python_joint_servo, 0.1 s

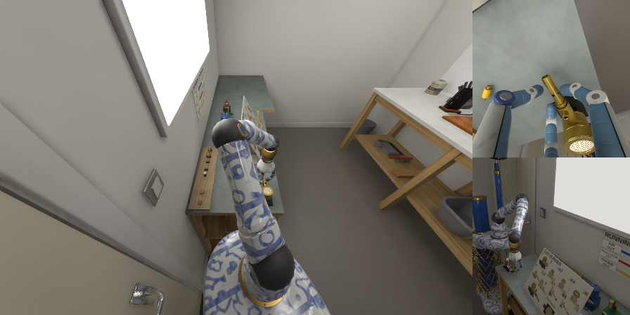R joints -4 50 -50 106 48 53 103, 432 -238 52, -4 4 -100, -99 -12 4, 31, tips 0 -23 146, 21 12 146, -20 12 146. Torso joints 583. Base. Camera 14 117 759, 64 -29 -71, -42 -91 0
arm.servo_j([-0.074, 0.865, -0.881, 1.852, 0.843, 0.920, 1.793])
arm.gripper.move(0.031)
arm.move_thumb(0.000, -0.023, 0.146)
arm.move_index(0.021, 0.012, 0.146)
arm.move_middle(-0.020, 0.012, 0.146)
torso.move(0.583)
base.move(0.000, 0.000, 0.000)

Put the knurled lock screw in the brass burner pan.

arm.servo_j([-0.081, 0.854, -0.890, 1.851, 0.833, 0.930, 1.799])
arm.gripper.move(0.034)
arm.move_thumb(0.000, -0.025, 0.146)
arm.move_middle(-0.022, 0.013, 0.146)
